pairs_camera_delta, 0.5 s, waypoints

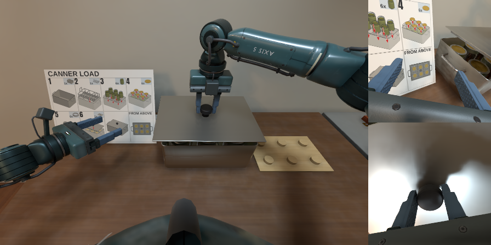R 70 -44 493, -2 74 67, 100 1 2, 39. L -239 11 482, 55 -35 76, 82 38 -41, 88. Base. Head 0 43. Camera 520, 0 -73 -68

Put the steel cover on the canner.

R: position x=-1 y=-23 z=+23 rotation rx=+0.7 ry=+0.4 rz=+0.4 grip=-19 | L: position x=+0 y=+0 z=-1 rotation rx=+0.1 ry=+0.1 rz=+0.0 | base forward=+0 left=+0 turn_left=+0.0 | head pan=+0.1 tilt=+0.0
